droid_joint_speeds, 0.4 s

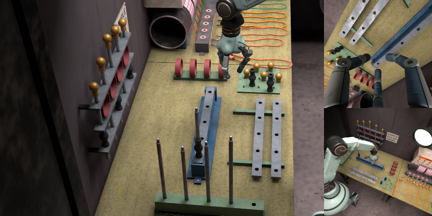R joints 29 23 99 5 52 -45, 431 -239 232, 1 0 -100, 97 23 1, 42, tips 0 -29 147, 25 15 147, -25 14 146. Torso joints 289. Base. Camera 322 1302 1319, 18 -76 -63, -98 -17 -8

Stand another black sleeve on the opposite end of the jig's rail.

[0.40, 0.30, -0.16, 0.06, -0.10, -0.21, 0.71, 0.000, 0.000, 0.000, 0.000, 0.000, 0.000, 0.000, 0.000, 0.000, 0.000, 0.000, 0.000, 0.000]
